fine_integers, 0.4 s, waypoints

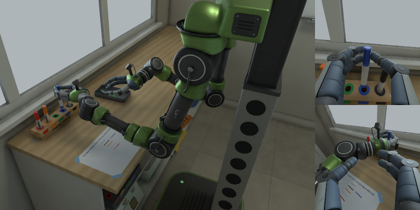R 486 95 981, 78 57 -25, 59 -80 0, 44, tips 0 -31 145, 12 30 147, -12 30 147. L 737 134 932, 100 -3 -1, -3 -100 -1, 9, tips 0 12 142, 12 -14 147, -12 -14 147. Base. Camera -69 916 1583, 30 -76 -57, -92 -39 4
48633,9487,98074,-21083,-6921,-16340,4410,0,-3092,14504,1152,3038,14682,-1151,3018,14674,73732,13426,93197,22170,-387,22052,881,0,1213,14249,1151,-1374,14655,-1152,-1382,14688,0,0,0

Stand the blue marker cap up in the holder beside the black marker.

48633,9484,98074,-21090,-6929,-16338,4419,0,-3056,14498,1151,2986,14674,-1152,2964,14665,73765,13320,91346,22060,-204,22000,0,0,-2488,11548,1152,2125,12456,-1151,2317,12388,1,3,-1
